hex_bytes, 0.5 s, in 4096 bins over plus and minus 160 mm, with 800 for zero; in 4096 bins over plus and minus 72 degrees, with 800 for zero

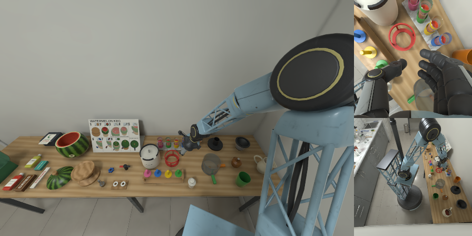R 60 727 494, -23 94 24, 60 -6 80, 28, tips 0 -27 176, 30 24 178, 0 25 178, -30 25 178. Base. Head 22 41. Camera 932, 0 66 75, 100 0 0

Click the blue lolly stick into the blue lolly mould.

9C52BD86E8186DA601D04800800800800800800800800800800800800800800800800800
